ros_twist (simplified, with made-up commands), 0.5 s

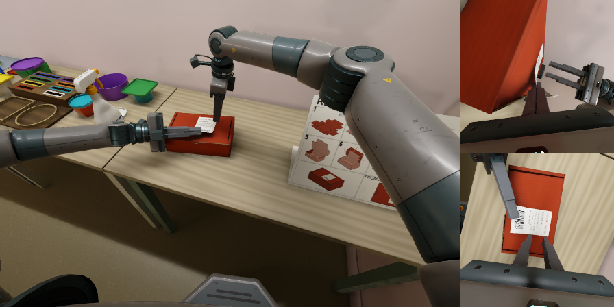R 700 123 898, 1 13 -99, 100 -2 1, 29. L 627 185 877, 35 -92 -18, 45 -1 89, 0. Base. Camera 133 11 1351, 64 7 -76, 11 -99 0

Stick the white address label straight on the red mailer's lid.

right_twist: {linear: {x: -0.002, y: 0.080, z: -0.034}, angular: {x: 0.00, y: 0.00, z: 0.00}}
right_gripper: {position: 0.029}
left_twist: {linear: {x: 0.000, y: -0.001, z: 0.000}, angular: {x: 0.00, y: 0.00, z: 0.00}}
left_gripper: {position: 0.000}
cmd_vel: {linear: {x: 0.000, y: 0.000}, angular: {z: 0.002}}
